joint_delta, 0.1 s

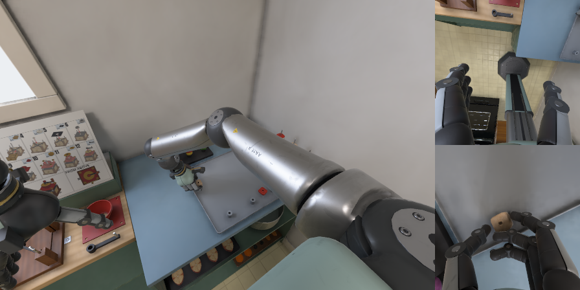R joints 85 7 -127 56 -74 3 -9, 610 -225 28, -1 -38 -93, -88 44 -17, 7, tips 0 -39 145, 23 13 147, 0 -15 123, -23 -20 110. L joints 138 34 -112 130 -69 34 -85, 389 134 365, 0 0 -100, 0 -100 0, 126, tips 0 76 145, 23 -74 147, 0 -74 147, -23 -74 147. Torso joints 844. Base. Head -32 42. Camera 128 -44 728, 63 -39 -67, -53 -85 0

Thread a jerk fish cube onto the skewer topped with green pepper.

R498498499496502500499499t500500500i500500500m500500500r500500500 B500500500
